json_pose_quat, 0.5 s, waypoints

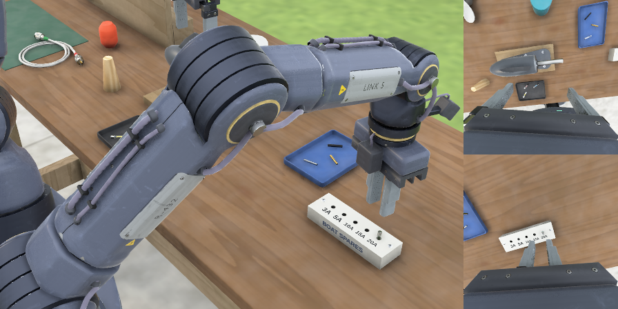R 558 -205 100, -1 0 -100, 0 -100 0, 22. L 448 199 222, 0 0 -100, 0 -100 0, 110. Camera 37 -758 744, 36 71 -60, 89 -46 -2
{"right": {"position": [0.558, -0.205, 0.100], "rotation": [0.000, 1.000, 0.000, -0.004], "gripper": 0.022}, "left": {"position": [0.448, 0.199, 0.222], "rotation": [0.000, -1.000, 0.000, 0.001], "gripper": 0.110}}

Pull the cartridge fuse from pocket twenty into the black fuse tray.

{"right": {"position": [0.562, -0.207, 0.086], "rotation": [0.000, 1.000, 0.000, -0.002]}, "left": {"position": [0.447, 0.199, 0.222]}}
